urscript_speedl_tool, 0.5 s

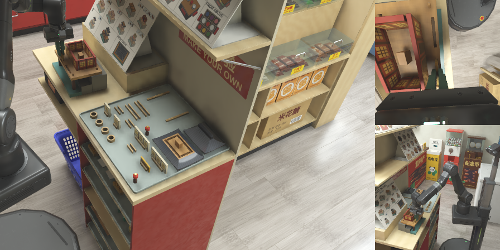R -417 1060 1472, 0 100 0, -86 0 -50, 5. Base. Camera 1179, 9 69 72, 99 -12 0

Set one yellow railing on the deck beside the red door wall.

speedl(in_tool([0.000, 0.000, 0.011, 0.00, 0.00, 0.00]), a=5)
rq_move(209)
set_base([0.000, 0.000, 0.000])
